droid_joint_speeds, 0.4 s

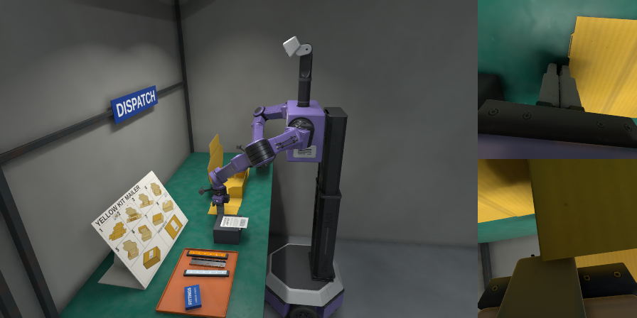R joints 76 43 61 126 -147 -93 -42, 455 -120 63, 77 0 -64, 0 100 0, 2. L joints 98 59 47 106 -79 -65 -121, 443 305 12, 0 1 -100, -10 -99 -1, 6. Torso joints 796. Base. Camera 163 1462 797, 14 -91 -38, -99 -14 -3

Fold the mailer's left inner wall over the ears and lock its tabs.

[0.00, 0.00, 0.00, 0.00, 0.00, 0.00, 0.00, 1.00, 0.09, 0.44, -0.04, 0.42, -0.71, 0.40, 0.16, 0.91, 0.000, 0.000, 0.000, 0.000]
